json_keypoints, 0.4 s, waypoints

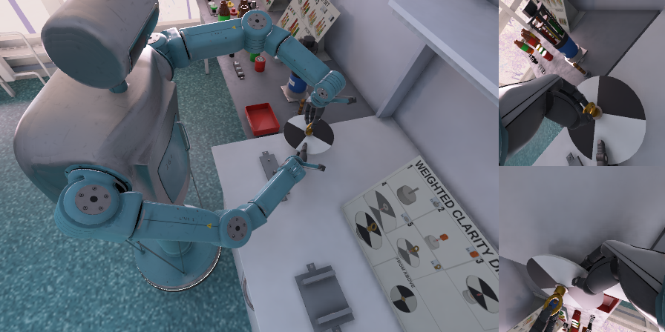R 556 200 52, 30 95 1, 0 1 -100, 0, tips 15 36 123, 21 49 124, 4 50 124. L 573 269 117, 4 -24 -97, 18 -95 25, 14, tips 15 -33 124, 22 -62 125, 4 -61 125. Base. Camera 346 -426 825, 1 56 -83, 100 7 5
{"right": {"points": [520.1, 85.5, 50.8, 555.9, 199.9, 61.8, 555.9, 200.1, 41.8], "thumb": [15.3, 35.7, 123.0], "index": [21.0, 48.9, 124.2], "middle": [4.3, 49.9, 124.0]}, "left": {"points": [568.1, 297.8, 233.0, 576.2, 252.6, 120.8, 570.2, 285.0, 112.5], "thumb": [14.9, -32.7, 124.4], "index": [21.5, -62.2, 125.2], "middle": [4.0, -61.1, 125.2]}, "base": [0.0, 0.0, 0.000]}

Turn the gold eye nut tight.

{"right": {"points": [520.5, 85.3, 49.9, 556.3, 199.7, 60.7, 556.2, 199.9, 40.7], "thumb": [19.4, 67.0, 107.9], "index": [18.3, 24.4, 109.5], "middle": [4.9, 41.5, 119.2]}, "left": {"points": [596.8, 292.2, 224.2, 565.1, 258.4, 112.3, 587.0, 281.7, 103.9], "thumb": [14.2, -33.0, 123.6], "index": [21.5, -61.2, 125.0], "middle": [4.0, -61.3, 125.2]}, "base": [-0.1, 0.0, 0.000]}
